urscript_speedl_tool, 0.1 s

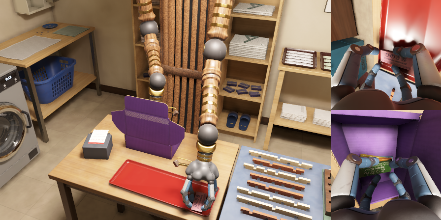R -69 958 1247, -10 96 -26, -91 -19 -37, 48, tips 0 -40 178, 27 0 174, 0 27 174, -40 3 177. L 127 992 853, -12 91 -40, -50 29 82, 59, tips 0 40 178, 39 0 178, 0 -39 178, -42 -3 179. Base. Camera 1026, 0 54 84, 100 0 0

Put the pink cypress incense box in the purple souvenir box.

speedl(in_tool([0.010, 0.020, -0.160, 0.02, 0.01, -0.08]), a=5) # right
rq_move(165) # right
set_thumb([0.000, -0.017, 0.004]) # right
set_index([0.048, 0.000, 0.012]) # right
set_middle([0.000, 0.048, 0.012]) # right
set_ring([0.000, 0.000, 0.000]) # right
speedl(in_tool([0.003, -0.002, -0.013, 0.00, 0.00, 0.00]), a=5) # left
rq_move(199) # left
set_thumb([0.000, -0.014, -0.003]) # left
set_index([-0.019, 0.000, -0.004]) # left
set_middle([0.000, 0.018, -0.009]) # left
set_ring([0.016, 0.001, -0.003]) # left
set_base([0.000, 0.000, 0.00])
